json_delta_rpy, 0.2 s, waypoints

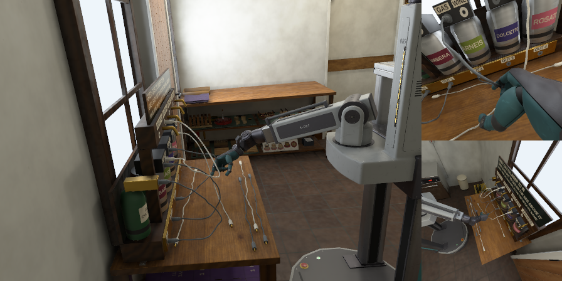R 618 -128 128, 26 76 -60, 90 -42 -14, 35, tips 15 13 122, 16 89 122, 6 35 85, -9 32 78, -19 32 71. Base. Camera 621 1229 798, 2 -94 -34, -100 1 -8

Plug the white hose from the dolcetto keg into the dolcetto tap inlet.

{"arm": {"position": {"x": -6.3, "y": -23.0, "z": 12.1}, "rotation": {"roll": 2.5, "pitch": -1.6, "yaw": -3.2}, "grip": 0.34, "thumb": {"thumb_x": 0.0, "thumb_y": 0.6, "thumb_z": 0.0}, "index": {"index_x": -1.6, "index_y": -6.5, "index_z": 0.8}, "middle": {"middle_x": 0.8, "middle_y": 0.1, "middle_z": 1.3}, "ring": {"ring_x": -0.1, "ring_y": 0.0, "ring_z": -0.4}, "little": {"little_x": 0.7, "little_y": 0.5, "little_z": 0.3}}, "base": {"forward": -0.3, "left": 0.0, "turn_left": 0.0}}
